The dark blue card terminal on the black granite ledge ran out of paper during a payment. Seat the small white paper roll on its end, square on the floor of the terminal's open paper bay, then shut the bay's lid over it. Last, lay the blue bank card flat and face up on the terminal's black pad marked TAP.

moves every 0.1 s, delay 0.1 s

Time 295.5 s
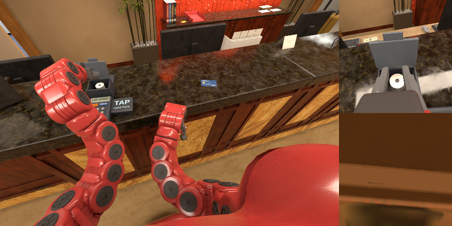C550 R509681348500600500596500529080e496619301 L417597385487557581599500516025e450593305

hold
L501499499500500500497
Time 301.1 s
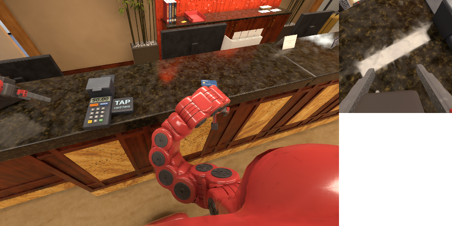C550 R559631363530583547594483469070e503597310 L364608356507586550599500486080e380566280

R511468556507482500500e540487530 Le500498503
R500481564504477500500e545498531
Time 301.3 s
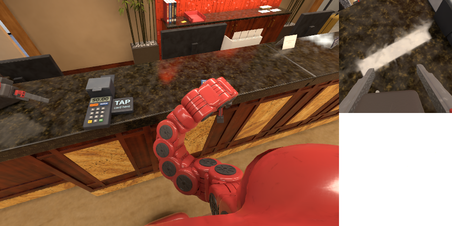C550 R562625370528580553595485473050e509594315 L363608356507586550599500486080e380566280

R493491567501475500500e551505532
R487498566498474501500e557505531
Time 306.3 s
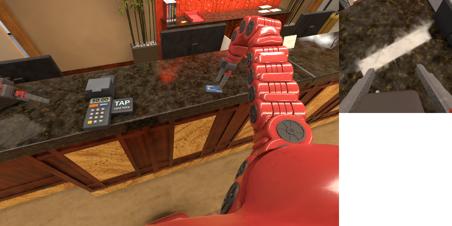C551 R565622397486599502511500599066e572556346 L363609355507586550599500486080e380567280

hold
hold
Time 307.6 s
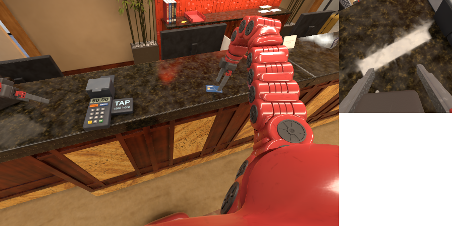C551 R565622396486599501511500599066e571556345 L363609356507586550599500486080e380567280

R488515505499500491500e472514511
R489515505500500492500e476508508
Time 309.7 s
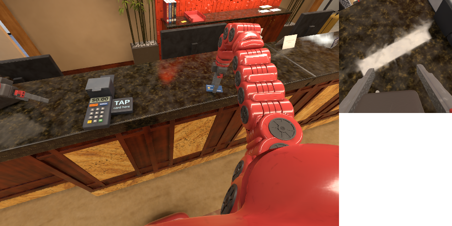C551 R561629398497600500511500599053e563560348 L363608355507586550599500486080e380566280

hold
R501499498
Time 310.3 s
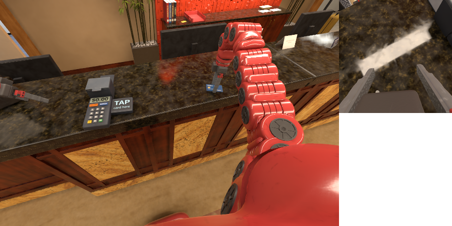C551 R561628398496600501511500599054e563560348 L363608355507586550599500486080e380566280

R499485498
R500490498
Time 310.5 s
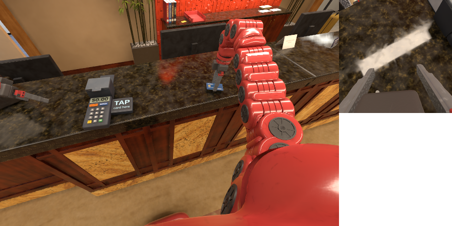C551 R560625398496600501511500599054e563558348 L363608356507586550599500486080e380566280

hold
hold
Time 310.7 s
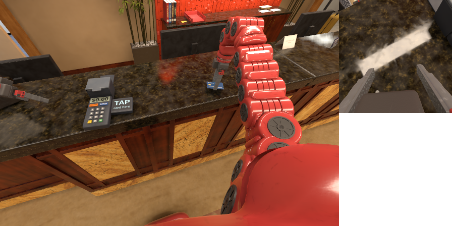C551 R561624398496600501511500599054e563556348 L363608355507586550599500486080e380566280

hold
R489499496500499500500
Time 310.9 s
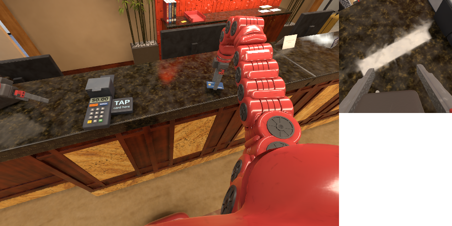C551 R560624398496600501511500599054e563556348 L363608355507586550599500486080e380566280

R475499493
R457499489500498501500
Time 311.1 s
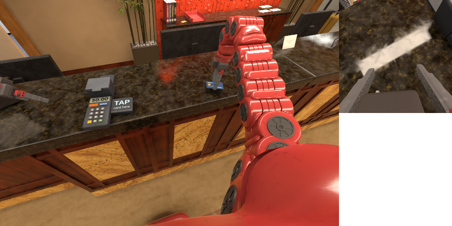C551 R558624398497600501510500599054e562556348 L363608355507586550599500486080e380566280

R444499486500498502500
R435498484500497502500
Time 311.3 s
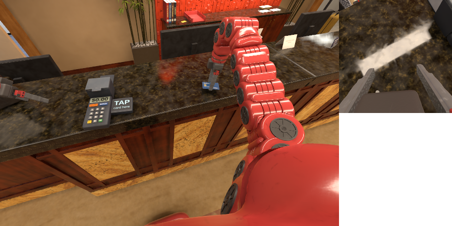C551 R550624396496600501509500600054e559559347 L363608355507586550599500486080e380566280

R430497482500496503500e467504495
R429496481e465501494
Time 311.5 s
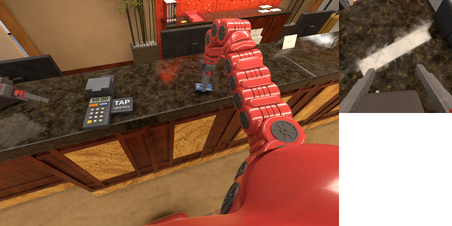C551 R542624395496600501508500600054e557560346 L363608355507586550599500486080e380566280

R429496479500496502500e463500494
R430495479500496502500e461501495
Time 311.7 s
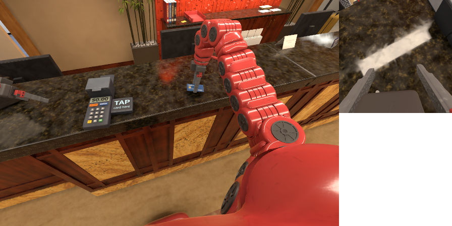C551 R528623391494600501505500600054e549561344 L363608356507586550599500486080e380566280

R430496478500496503500e459500496
R430497477499496503500e459500497
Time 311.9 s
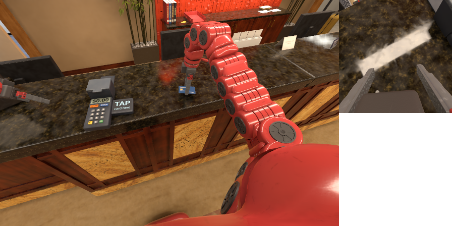C550 R517624388493600501503500600054e543562343 L363610356507586550599500486080e380567280

R430496477499496503500
R430495477500495502500
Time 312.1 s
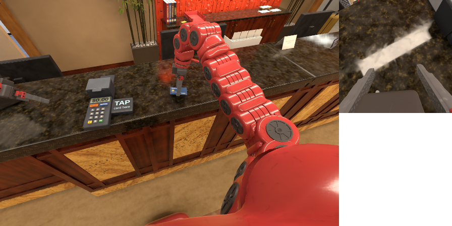C551 R509623386492600500502500600054e540561343 L363609356507586550599500486080e380566280

R430495477500495502500
R431495476500495502500
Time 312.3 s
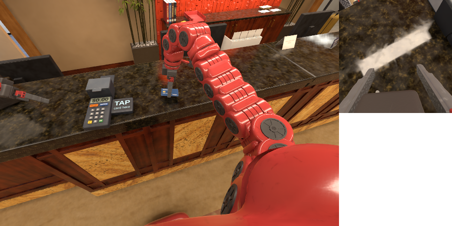C551 R498622382491600500499500600054e533561342 L363609355507586550599500486080e380566280

R431495476500495502500
R431495475500494502500
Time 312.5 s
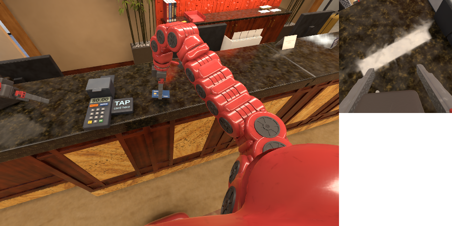C551 R487622379491600499496500600054e526561341 L363609355507586550599500486080e380566280

R431495475500494502500
R432495474500494502500
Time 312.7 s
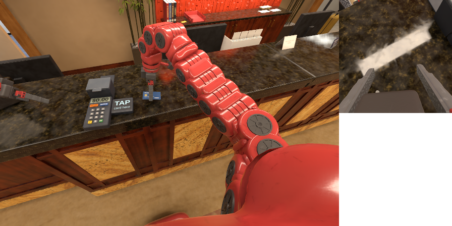C551 R476621375490599499493501600054e519559340 L363609355507586550599500486080e380566280

R433494474500494503500e449497491
R441494476501494503500e453502491
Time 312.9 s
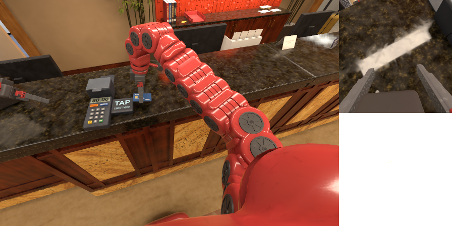C551 R463620371489599498489501599054e507557338 L363609355507586550599500486080e380566280

R450495479e459503491
R461499484500496501500e465501493
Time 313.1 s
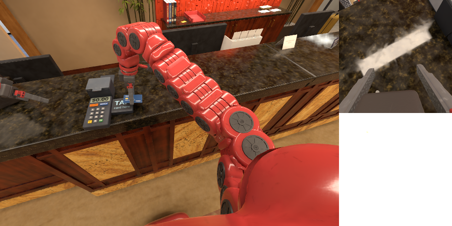C551 R454619367487599498486500599054e500557336 L363608355507586550599500486080e380566280

R470503488e472499494
R482507492500498501500e482501497
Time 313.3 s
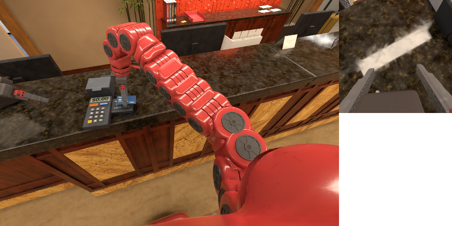C551 R449619366487599498485500599054e498558336 L363608355507586550599500486080e380566280

R491511495e491504498
R498512498
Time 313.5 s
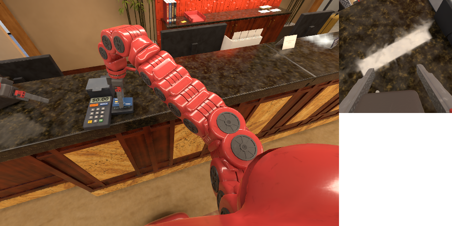C551 R446621364487599497484500599054e494558335 L363608355507586550599500486080e381566280

R501512499
R502509499
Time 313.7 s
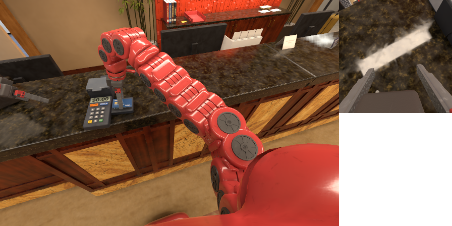C551 R446623364487599498484500599054e493559335 L363608355507586550599500486080e380566280

R502505499500500500510
hold
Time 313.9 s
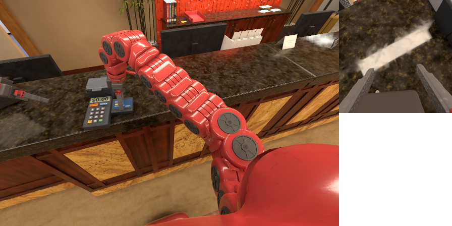C551 R445624364486599498484500599054e493560335 L363608355507586550599500486080e380566280

hold
hold
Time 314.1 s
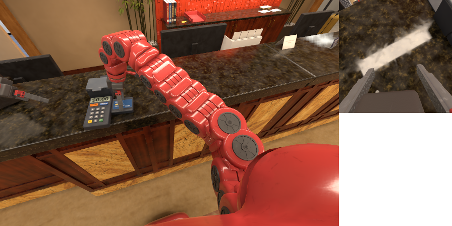C550 R445624364486599498484500599064e493560335 L363608356507586550599500486080e380566280

R502500500
R502490500
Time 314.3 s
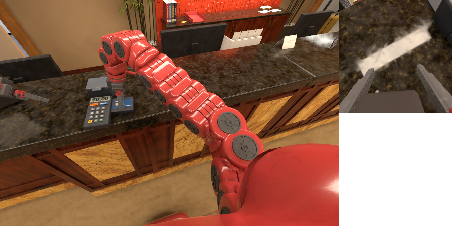C550 R445624365487599498484500599064e493560335 L363608356507586550599500486080e380566280

R502479502501500501500
R501470506505500504500
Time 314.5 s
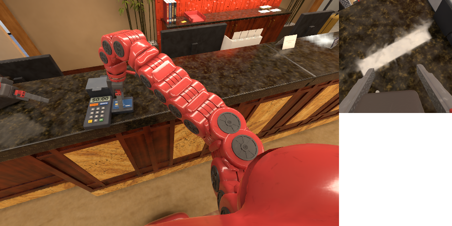C550 R446623365487599498484500599064e493559335 L363608356507586550599500486080e380566280

R499466511510500509500
R499464515514500512500
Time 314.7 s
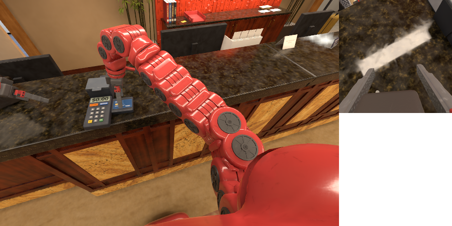C551 R446618365485599500484497599064e494558334 L363608355507586550599500486080e381566280

R500460518516500515500
R500456519517500515500
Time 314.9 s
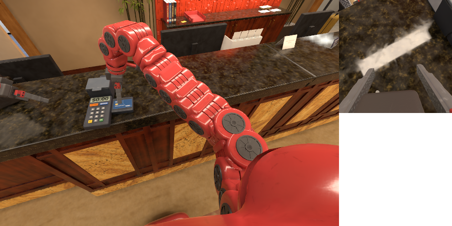C551 R445613368478597508484488598064e497558334 L363608355507586550599500486080e380566280

R501455519517500515516
R502459516515500512500
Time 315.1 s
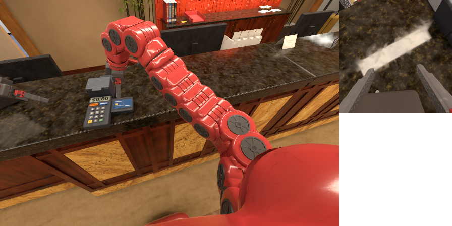C551 R444606371471594517485478597064e501560333 L363608355507586550599500486080e380566280

R502466513512500509500
R502479507
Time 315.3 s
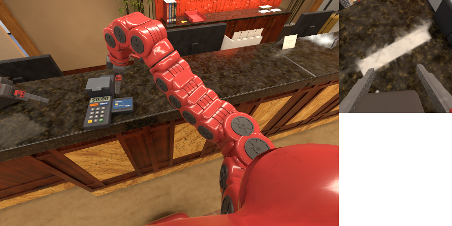C551 R445599374464589526487468594080e505561331 L363608355507586550599500486080e380566280

hold
L501499499
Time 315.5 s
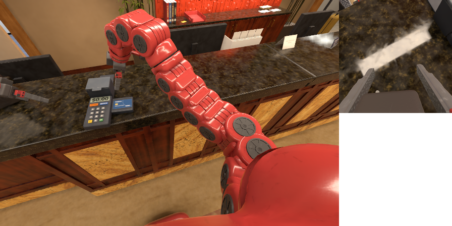C550 R445596376462588528488465593080e506560331 L363608356507586550599500486080e380566280

hold
hold
hold
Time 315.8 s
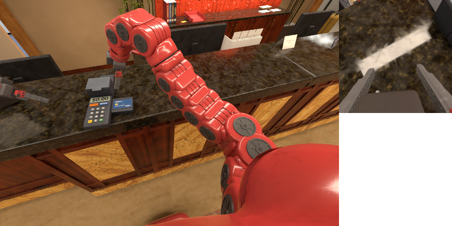C551 R445596376462588528488465593080e506560331 L363608355507586550599500486080e380566280

hold
L502498499
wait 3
R502498499
R503498500
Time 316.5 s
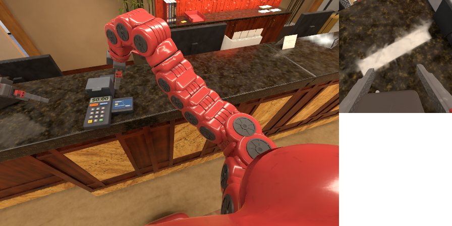C551 R445596376462588528488465593080e506560331 L363608355507586550599500486080e380566280

hold
R503499500
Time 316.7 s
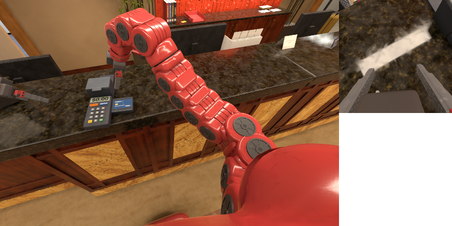C551 R445596376462588528488465593080e506560331 L363608355507586550599500486080e380566280

R503499499
hold
hold
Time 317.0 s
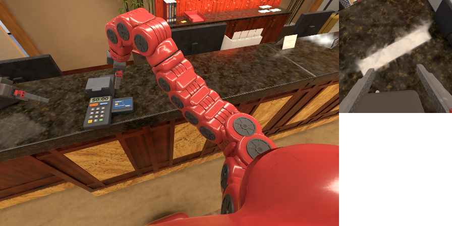C551 R445596376462588528488465593080e506560331 L363608355507586550599500486080e380566280

hold
hold
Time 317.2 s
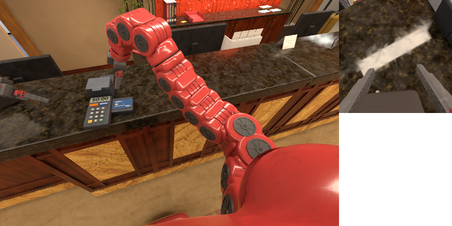C551 R445596376462588528488465593080e506560331 L363608355507586550599500486080e380566280

hold
hold
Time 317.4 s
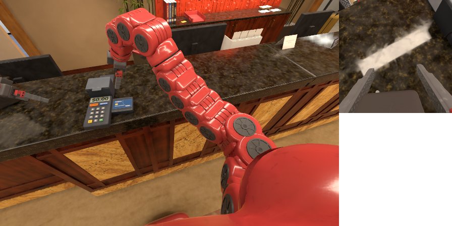C551 R445596376462588528488465593080e506560331 L363608355507586550599500486080e380566280

hold
hold
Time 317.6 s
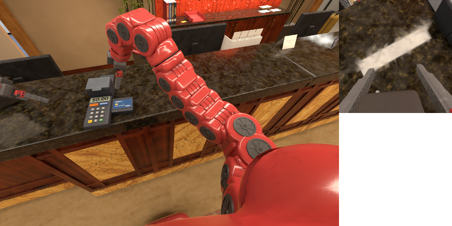C551 R445596376462588528488465593080e506560331 L363608355507586550599500486080e380566280

hold
hold
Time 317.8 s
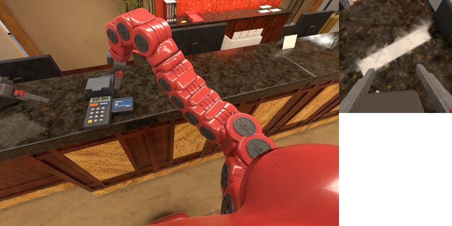C551 R445596376462588528488465593080e506560331 L363608355507586550599500486080e380566280

done
